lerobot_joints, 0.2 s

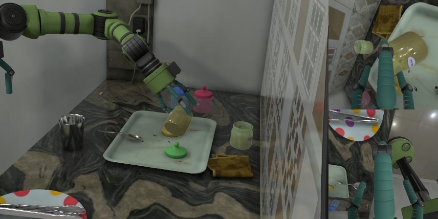R joints 103 4 -79 73 -81 105 -108, 476 40 242, 0 0 -100, 0 -100 0, 102. L joints 30 86 -33 101 47 -63 34, 511 577 123, 54 44 -72, 29 -90 -33, 68. Torso joints 723. Camera 1416 -116 594, -76 52 -38, 55 84 5
{"right_j1.pos": 103.0, "right_j2.pos": 3.7, "right_j3.pos": -78.9, "right_j4.pos": 72.7, "right_j5.pos": -80.8, "right_j6.pos": 105.0, "right_j7.pos": -108.5, "right_grip.pos": 100, "left_j1.pos": 29.9, "left_j2.pos": 85.7, "left_j3.pos": -32.9, "left_j4.pos": 101.1, "left_j5.pos": 47.5, "left_j6.pos": -63.2, "left_j7.pos": 34.0, "left_grip.pos": 67, "t1.pos": 723.4}

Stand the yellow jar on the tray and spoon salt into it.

{"right_j1.pos": 103.0, "right_j2.pos": 3.7, "right_j3.pos": -78.9, "right_j4.pos": 72.8, "right_j5.pos": -80.8, "right_j6.pos": 105.0, "right_j7.pos": -108.5, "right_grip.pos": 100, "left_j1.pos": 28.5, "left_j2.pos": 87.9, "left_j3.pos": -34.2, "left_j4.pos": 107.8, "left_j5.pos": 40.3, "left_j6.pos": -64.3, "left_j7.pos": 33.6, "left_grip.pos": 52, "t1.pos": 723.4}
